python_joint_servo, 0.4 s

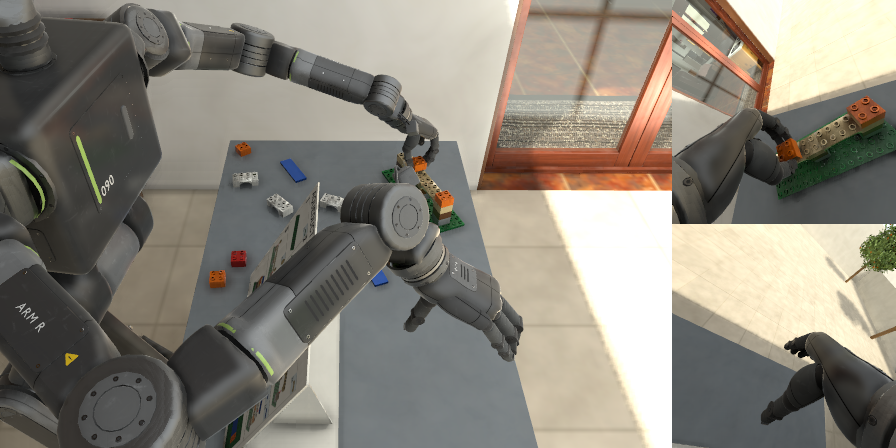R joints 86 37 -80 95 -124 78 -121, 568 -146 1095, 0 0 -100, 100 0 0, 96, tips 15 -12 123, 21 106 124, 4 106 125, -13 107 122, -28 104 102. L joints 35 60 -46 74 39 -51 53, 513 530 853, 0 0 -100, -84 -54 0, 26, tips 16 -25 124, 24 -65 126, 7 -66 125, -10 -43 56, -22 -42 51. Torso joints 382. Base. Camera 478 -599 1688, -11 72 -69, 99 15 0
right.servo_j([1.507, 0.646, -1.394, 1.659, -2.160, 1.362, -2.118])
right.gripper.move(0.096)
right.move_thumb(0.015, -0.012, 0.123)
right.move_index(0.021, 0.106, 0.124)
right.move_middle(0.004, 0.106, 0.125)
right.move_ring(-0.013, 0.107, 0.122)
right.move_little(-0.028, 0.104, 0.102)
left.servo_j([0.606, 1.045, -0.803, 1.290, 0.673, -0.883, 0.926])
left.gripper.move(0.026)
left.move_thumb(0.016, -0.025, 0.124)
left.move_index(0.024, -0.065, 0.126)
left.move_middle(0.007, -0.066, 0.125)
left.move_ring(-0.010, -0.043, 0.056)
left.move_little(-0.022, -0.042, 0.051)
torso.move(0.382)
base.move(0.000, 0.000, 0.000)

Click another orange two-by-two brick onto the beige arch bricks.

right.servo_j([1.507, 0.645, -1.394, 1.658, -2.159, 1.361, -2.119])
left.servo_j([0.605, 1.039, -0.805, 1.284, 0.665, -0.879, 0.924])
left.gripper.move(0.011)
left.move_thumb(0.019, -0.056, 0.113)
left.move_index(0.022, -0.048, 0.120)
left.move_middle(0.006, -0.051, 0.119)
left.move_ring(-0.011, -0.042, 0.056)
